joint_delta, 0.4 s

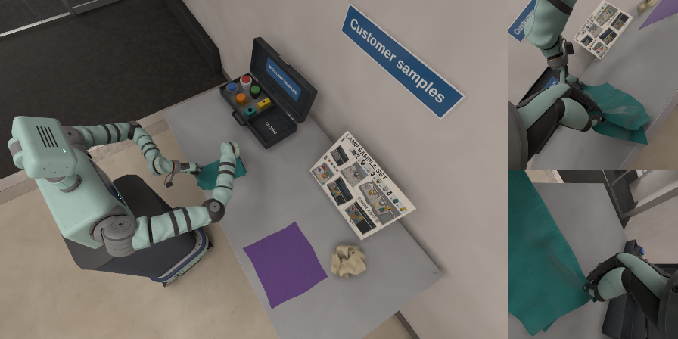R joints 68 34 -64 68 95 -63 -23, 593 -81 83, 21 -20 -96, 22 96 -15, 0, tips 14 37 102, 18 48 105, 4 47 105. L joints 49 23 -70 118 34 -103 102, 395 -47 96, 23 -8 -97, -90 36 -25, 0, tips 13 -37 102, 17 -47 105, 4 -46 104. Torso joints 296. Base. Camera 287 -636 1207, 27 34 -90, 76 -65 -2

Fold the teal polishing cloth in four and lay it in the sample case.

R522440474437471490527500t501509497i500491496m500496498 L481566490508453627485500t502490496i499510496m500503499 B500500500
